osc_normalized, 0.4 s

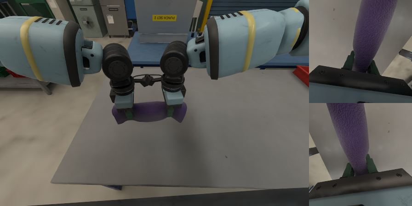R 472 -74 131, -1 -1 -100, 100 6 -1, 30. L 468 76 130, 0 0 -100, -100 -5 0, 33. Base. Head -3 48. Camera 204 -4 475, 67 -3 -74, -5 -100 0

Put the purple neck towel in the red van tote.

[0.074, -0.005, 0.119, -0.001, -0.005, -0.056, 0.47, 0.117, -0.006, 0.117, 0.002, -0.003, -0.050, 0.42, 0.000, 0.000, 0.000, 0.000, 0.000]
